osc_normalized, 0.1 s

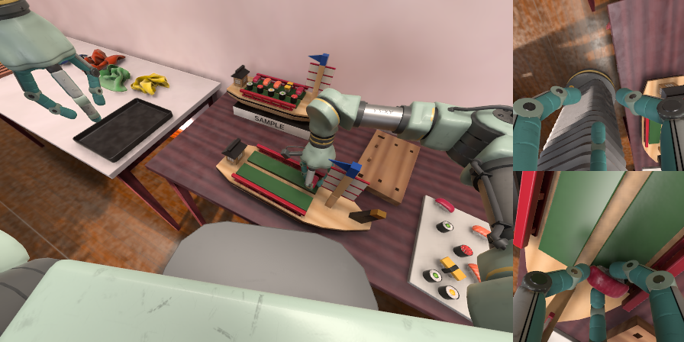R 434 -119 90, -20 -9 -98, 90 -41 -15, 26, tips 0 -19 147, 20 11 147, -19 10 148. L 368 393 358, 0 0 -100, 100 -6 0, 46, tips 0 31 146, 27 -16 147, -26 -16 147. Base. Camera 98 12 586, 58 8 -81, 14 -99 0

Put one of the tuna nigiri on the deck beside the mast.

[0.001, 0.000, 0.038, 0.000, 0.000, 0.000, 0.51, 0.000, -0.014, 0.000, 0.009, 0.005, 0.000, -0.016, 0.008, -0.003, 0.000, 0.000, 0.000, 0.000, 0.000, 0.000, 0.35, 0.000, 0.000, 0.000, 0.000, 0.000, 0.000, 0.000, 0.000, 0.000, 0.000, 0.000, 0.000]
